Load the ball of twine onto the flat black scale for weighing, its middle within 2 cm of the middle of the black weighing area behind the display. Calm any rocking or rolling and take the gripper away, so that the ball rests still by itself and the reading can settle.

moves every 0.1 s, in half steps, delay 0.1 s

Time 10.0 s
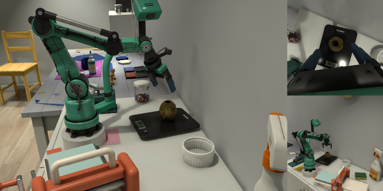C522 R516578464535588532568500426076

hold
hold
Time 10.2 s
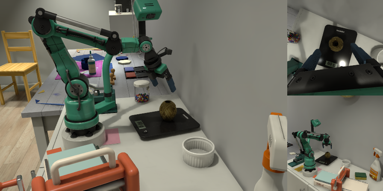C522 R516578464535588532568500426076

hold
hold
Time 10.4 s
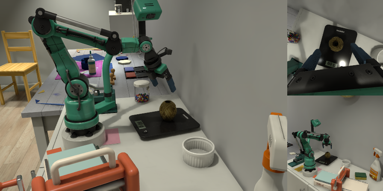C522 R516578464535588532568500426076

hold
hold
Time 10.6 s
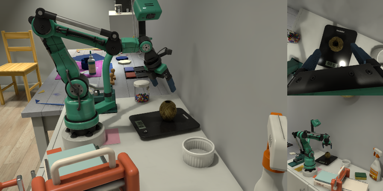C522 R516578464535588532568500426076

hold
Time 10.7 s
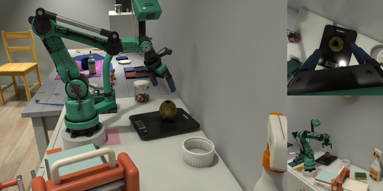C522 R516578464535588532568500426076

hold
hold
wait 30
done
